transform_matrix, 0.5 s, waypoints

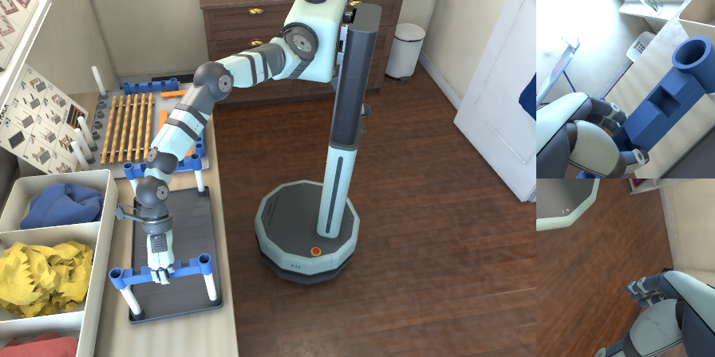R -97 -347 558, -15 -52 -84, 96 12 -25, 81, tips 13 -10 103, 18 89 104, 3 90 105, -11 90 102. L 231 827 1017, 1 0 -100, 44 -90 0, 18, tips 12 -23 104, 20 -53 105, 4 -53 105, -8 -37 47. Base. Camera -133 1213 1854, 18 -65 -74, -96 -26 0
right matrix: -0.234 0.960 -0.150 -0.097 0.844 0.124 -0.522 -0.347 -0.483 -0.249 -0.840 0.558; gripper: 0.081; thumb: 0.013 -0.010 0.103; index: 0.018 0.089 0.104; middle: 0.003 0.090 0.105; ring: -0.011 0.090 0.102
left matrix: 0.898 0.439 0.010 0.231 0.439 -0.898 0.000 0.827 0.009 0.004 -1.000 1.017; gripper: 0.018; thumb: 0.012 -0.023 0.104; index: 0.020 -0.053 0.105; middle: 0.004 -0.053 0.105; ring: -0.008 -0.037 0.047
base: 0.000 0.000 0.000

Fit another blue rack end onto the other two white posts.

right matrix: -0.236 0.960 -0.153 -0.097 0.847 0.126 -0.517 -0.347 -0.477 -0.252 -0.842 0.558
left matrix: 0.898 0.440 0.011 0.231 0.440 -0.898 0.001 0.827 0.010 0.003 -1.000 1.007; gripper: 0.003; thumb: 0.015 -0.052 0.092; index: 0.017 -0.037 0.099; middle: 0.004 -0.040 0.099
